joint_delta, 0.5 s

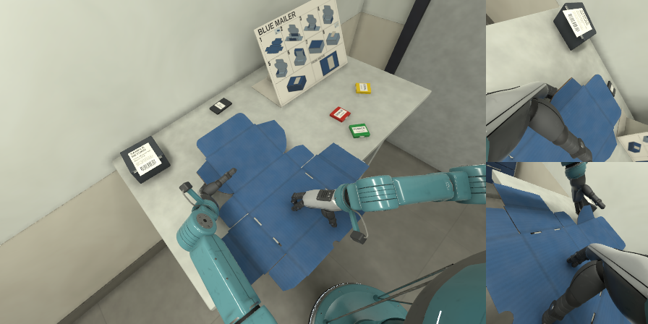R joints 30 15 -55 109 7 -83 41, 420 -20 18, -3 -1 -100, 95 31 -3, 96, tips 15 -12 123, 21 105 125, 3 105 125. L joints 45 10 -16 55 58 -52 77, 668 104 87, 27 -95 -15, -59 -29 75, 96, tips 15 12 123, 21 -107 123, 4 -106 125. Torso joints 360. Base. Camera 319 256 675, 48 -32 -82, -66 -75 -10

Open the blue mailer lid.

R502498501485518498492500t500500500i500501500m501501500 L470574521660674252389500t500500500i499503501m500501500 B500500500
